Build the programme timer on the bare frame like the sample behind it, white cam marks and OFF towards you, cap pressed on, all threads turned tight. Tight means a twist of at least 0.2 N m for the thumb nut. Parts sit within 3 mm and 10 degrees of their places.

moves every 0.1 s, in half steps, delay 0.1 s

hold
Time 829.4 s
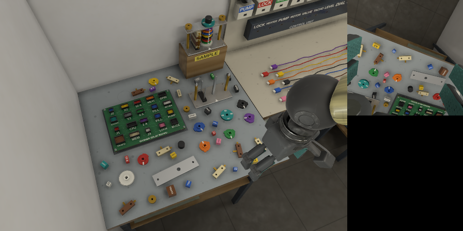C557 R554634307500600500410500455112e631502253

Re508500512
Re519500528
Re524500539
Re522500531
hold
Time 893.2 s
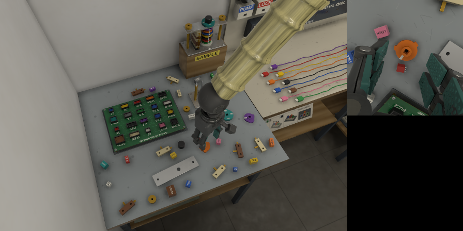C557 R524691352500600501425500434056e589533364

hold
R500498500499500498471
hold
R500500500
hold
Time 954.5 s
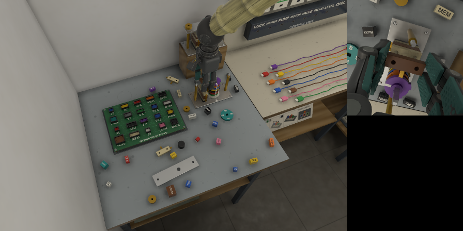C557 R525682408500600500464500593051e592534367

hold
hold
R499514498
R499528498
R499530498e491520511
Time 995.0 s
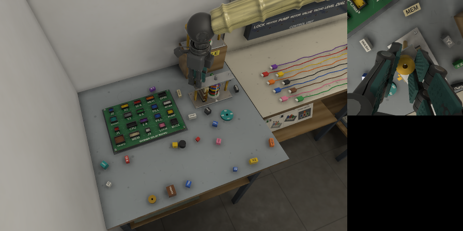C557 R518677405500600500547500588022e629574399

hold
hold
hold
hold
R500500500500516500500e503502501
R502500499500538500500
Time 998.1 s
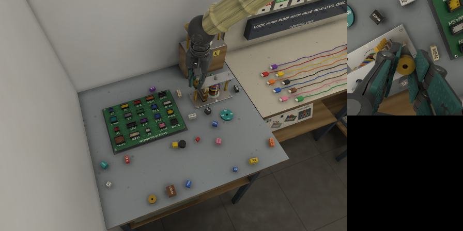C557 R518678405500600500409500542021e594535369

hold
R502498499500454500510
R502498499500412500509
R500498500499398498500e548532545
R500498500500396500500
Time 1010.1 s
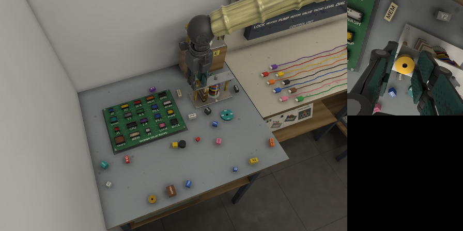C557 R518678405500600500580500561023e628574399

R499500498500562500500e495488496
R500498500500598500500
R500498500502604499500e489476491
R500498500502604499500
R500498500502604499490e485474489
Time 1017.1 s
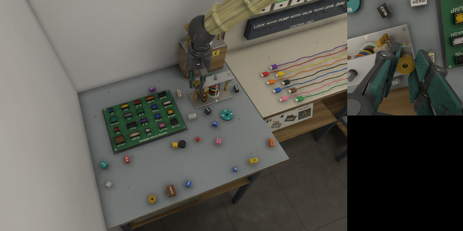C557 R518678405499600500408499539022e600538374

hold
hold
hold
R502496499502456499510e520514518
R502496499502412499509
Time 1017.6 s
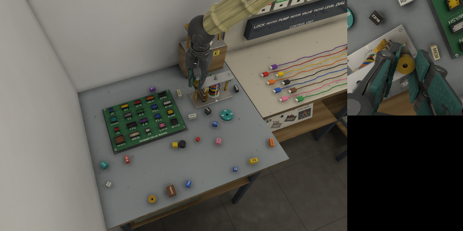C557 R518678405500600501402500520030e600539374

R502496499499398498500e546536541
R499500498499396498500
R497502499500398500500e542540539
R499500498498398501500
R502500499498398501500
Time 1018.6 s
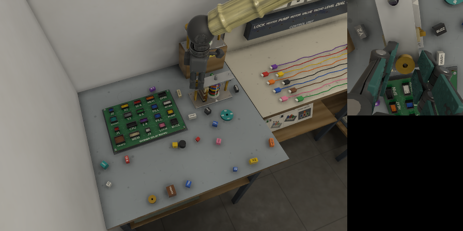C557 R518677405500600500509500400031e620558392

R500500500498398501500e522534518
R499498498498398501500
R501500497500398500500e519532516
R499500498500398500500
R499502498500396500500e514530513
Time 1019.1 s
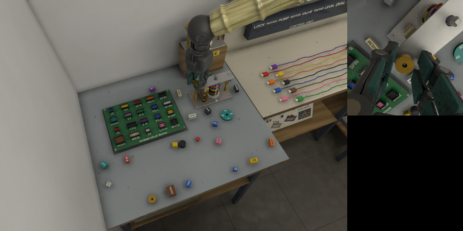C557 R518678405500600500592500462031e625567396

R500500500500398500500
R502500499498398501500e515528511
R499498498498396501500
R500500500500398500500e510520508
R499500498500412500484
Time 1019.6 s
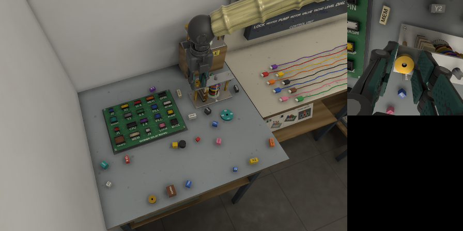C557 R518678405500600500588500547031e628574399

R499500498500484500500e504506502
R499498498500562500500
R500498500500598500500e493480493
R500498500502604499500
R500498500502604499500e489476491
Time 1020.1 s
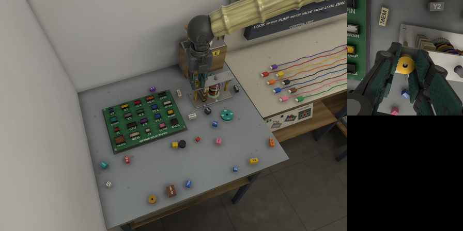C557 R518678405500600500600500494022e627571398

R500498500502604499490
R500498500502604499500e485474489
R502498499502602499500
R502498499500602500500
R502498499502602499500e483470485
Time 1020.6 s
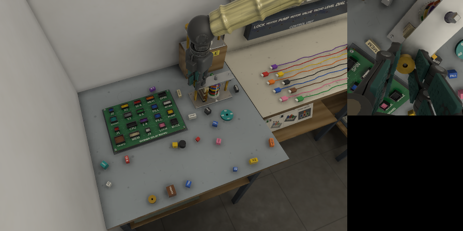C557 R518678405499600500558500419022e623563395

R502498499501602497500
R502498499499602498500
R502498499502604499500e476466480
R502498499502604499500
R502496499501602497500
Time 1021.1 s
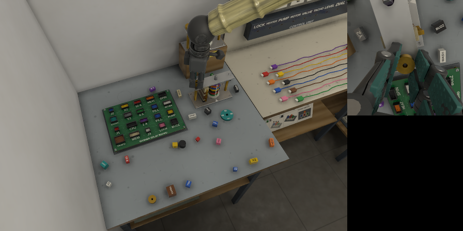C557 R518678405499600500456500410022e617555390

R502496499501602497500e469462473
R502496499502602499500
R502496499502602499500e463460467
R502496499502604499500
R502496499501602497500e457462462
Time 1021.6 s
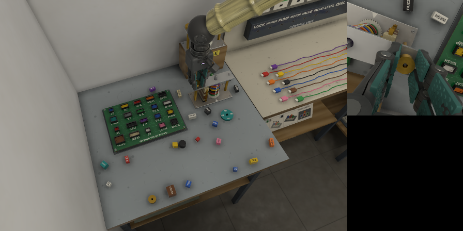C557 R518678405499600500402499478022e608544381

R502496499501602497500
R502496499502596499500e454466459
R500496500502560499500
R500496500501522497500
hold
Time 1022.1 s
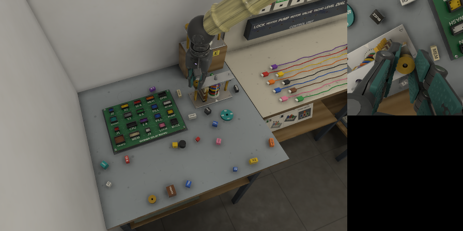C557 R518678405500600500409500541022e600538374

hold
R500496500500528500500
R500496500500550500500
R500496500502538499500
hold
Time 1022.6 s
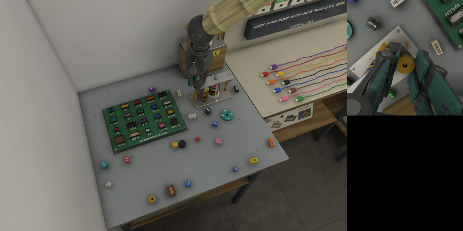C557 R518678405500600500421500561022e596536371

hold
hold
hold
R500496500500528500500
R500496500500550500500e479486480
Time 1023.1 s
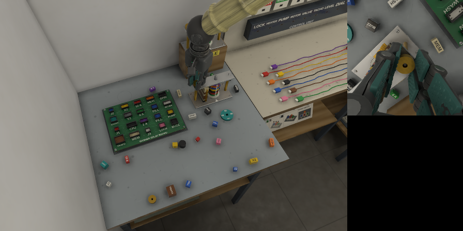C557 R518678405500600500426500568022e594535369

R500498500502538499500
hold
R500498500500506500500
hold
R500498500500504500510
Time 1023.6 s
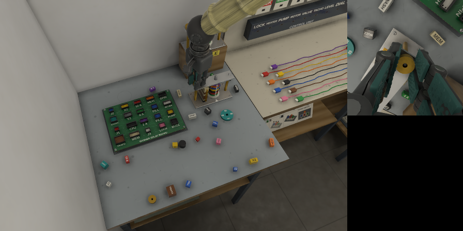C557 R518678405500600500437500578022e592534368

R500498500500504500509
hold
R501498497
hold
hold
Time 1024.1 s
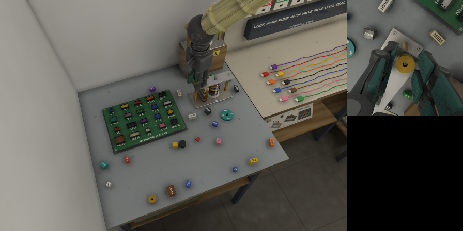C557 R518678405500600500439500579031e592534367

hold
R499480496500496500525
R495464486500488500500
R484468460500462500500e517486493
R473484433500436500500e512494499
R466496419500422500500e504500502
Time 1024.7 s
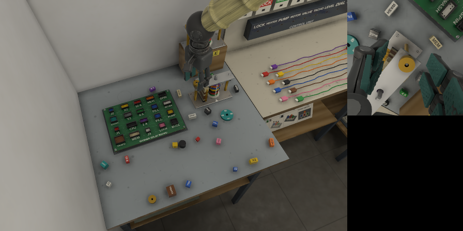C557 R516672399500600500424500565056e595531366

R464504413500416500500e497508507
R467510411500416500500e491514508
R466512412498416501500e487518509
R464516413497416499500e482522510
R466518412497416499500e478526510
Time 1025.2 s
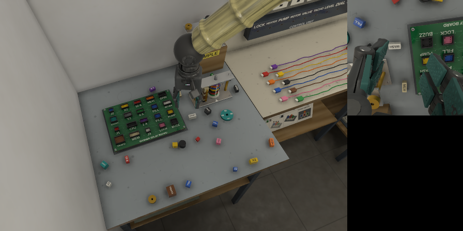C557 R506674375500600501401500490056e592535367

R466518412498416501500e475526510
R465518410498416501500e471530508
R466518412500416500500e467532506
R466520412500416500500e462534505
R464520413498416501500e458534502
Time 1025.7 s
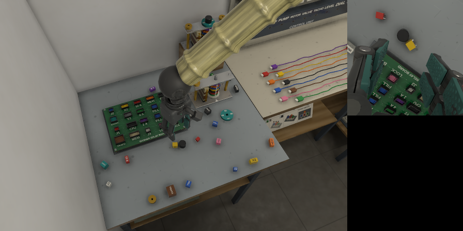C557 R496680348500600501446501416056e583543369

R465522410498414501500e456538499
R466522412498416501500e453540496
R466522412498416501500e451540492
R466522412498416501500e447542490
R466524412500416500500e446546489
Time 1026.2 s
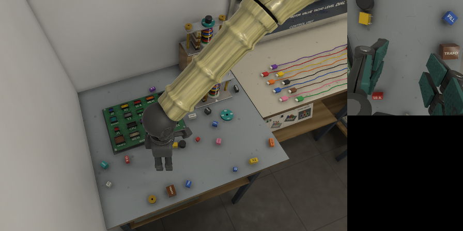C557 R487685326500600500517500401056e569553367

R467524413500416500500
R468522418498422501500
R475516435498438501500e461534486
R485512457498458501500e475528493
R494506480498480501500e488514496
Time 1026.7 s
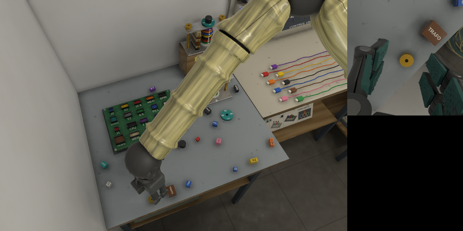C557 R479691305500600501576500435056e557563362

R498502494500494500500
hold
hold
R500524500498502501478
R500550500
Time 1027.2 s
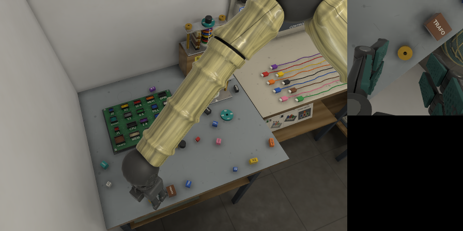C557 R478692304500600500580500440056e555565362

R499558498500500500500e479536498
R499550498e483532500
R502528499
hold
R502500499
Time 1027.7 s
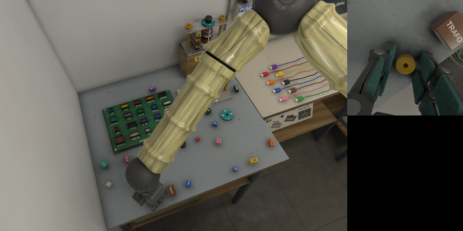C557 R478704303500600500580500439034e551571361

R500500500500500500481
hold
hold
hold
hold
hold
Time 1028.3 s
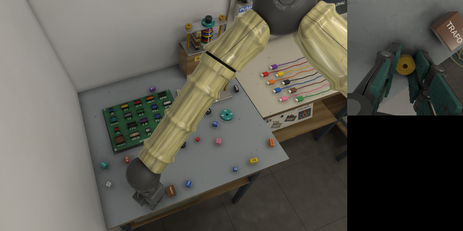C557 R478704304500600500580500439022e551571361

R500476500500500500490
R500448500
R502428503e529462507
R507424510500496500500e537464515
R523434537500484500500e557468533
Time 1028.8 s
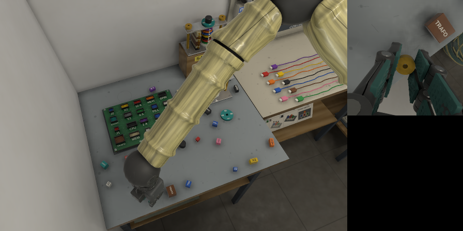C557 R479690305499600500580501440022e558563363

R541444566500472500500e577476551
R556456588499466498500e593488564
R563462598499462498500e601494566
R565468601502458499500e605500564
R564472599502458499500e605502557
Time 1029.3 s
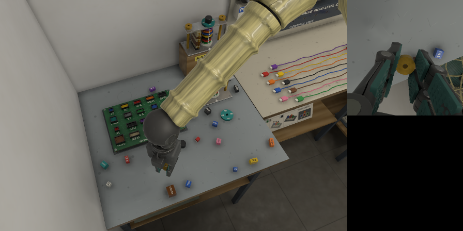C557 R494678328499600500595501470022e583559380

R565474601501458497500e606506551
R563476602499458498500e608510547
R564478604500458500500e609512541
R566480603502460499500e607516535
R565482601502460499500e603518529
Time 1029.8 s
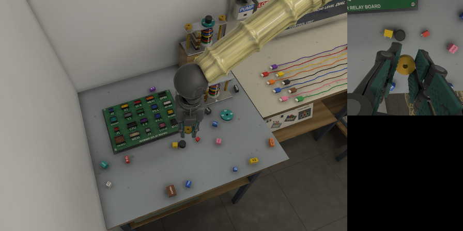C557 R512671356500600500600500509022e614562392

R563484602502458499500e602520524
R563484602500458500500e599522519
R565488601500458500500e596526516
R565490601502458499500e591528512
R563494602502458499500e583528508
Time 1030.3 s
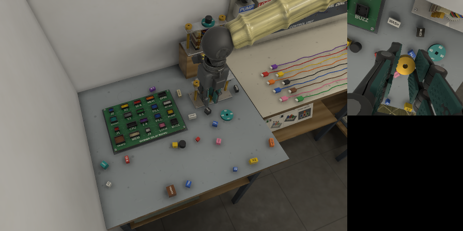C557 R530668385499600500588501548022e642570398

R563496602502458499500e578528504
R564500604502458499500e573532503
R564510599500458500500
R558522591500462500500
R540532565502474499500
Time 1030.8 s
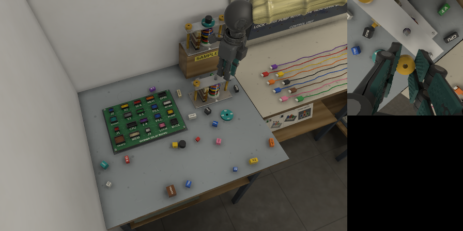C557 R549671415500600499561501579022e662578399

R519532535502484499500
R506520513
hold
hold
hold
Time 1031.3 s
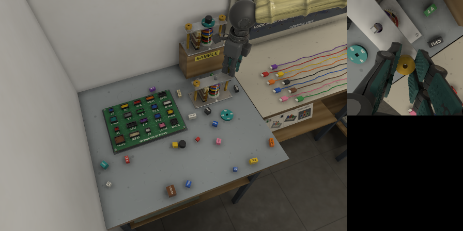C557 R550674418500600500557500582022e663580399

hold
hold
R498498497
hold
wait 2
R499502498
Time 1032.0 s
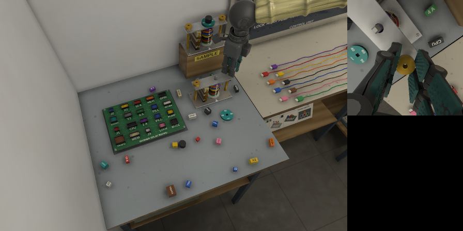C557 R550674417500600500557500582022e663580399

R499508498e499510503
R499514498
R499518498
hold
hold
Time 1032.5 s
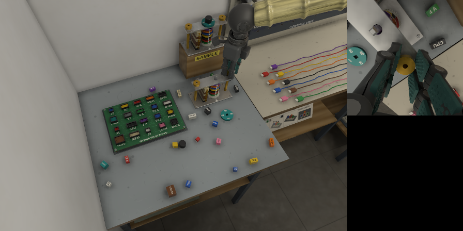C557 R550678417500600500557500582022e662582400

R497498499
hold
R497498499501506502500
R497498499503542501500
R497498499502582499500e499492498
R497498499500598500500
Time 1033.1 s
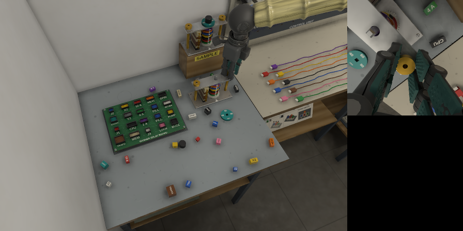C557 R550678417500600500580500560022e662581400

R497498499502602499500
R497498499502604499500e493486497
R497498499502602499500
R497498499502602499500e493486497
R497498499502602499500
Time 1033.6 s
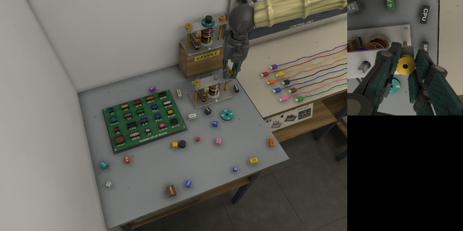C557 R550678417500600500595500469022e661578399

R497498499502602499500e491484497
R499498498502602499500
R500498500500602500500e492484496
R499498498500600500500
R499498498502600499500e488484496
